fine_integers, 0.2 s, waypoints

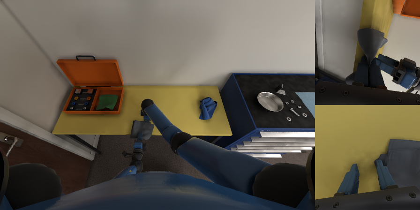R 544 75 19, 14 7 -99, -99 0 -14, 40. L 409 118 14, 93 0 -36, 36 0 93, 7. Base. Head 0 57. Camera 99 0 887, 54 0 -84, 0 -100 0
54364,7460,1897,-21233,21083,-665,4011,40902,11820,1390,14726,14790,10072,737,0,0,0,-3,10013

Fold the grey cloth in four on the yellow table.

54339,6751,1668,-21233,21070,-696,4013,40924,11787,1346,14723,14794,10080,661,0,2,0,-7,10012
